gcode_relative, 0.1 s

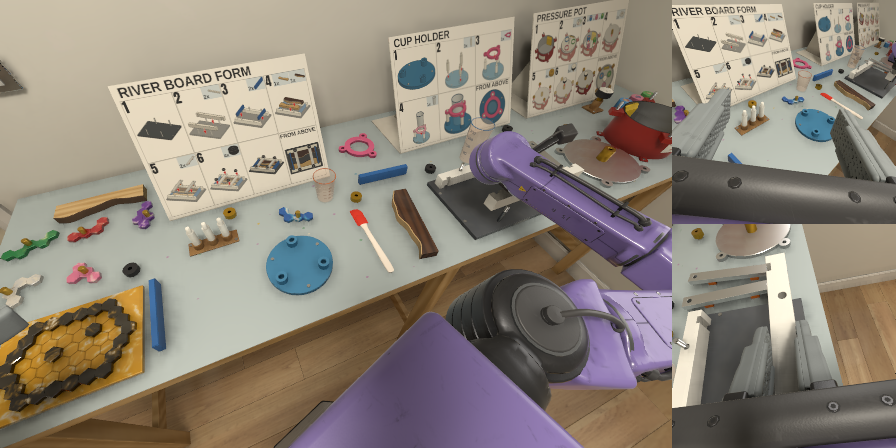R 177 -688 118, -25 -81 -53, -95 30 0, 23. L 411 141 295, 41 -89 -20, -91 -41 -2, 94. Base. Head -40 52. Camera 108 -49 547, 48 -40 -78, -64 -77 0

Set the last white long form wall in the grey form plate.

T1 G91 G1 X-0.1 Y-0.2 Z-0.6 A0.0 B0.0 C0.0 S0.0
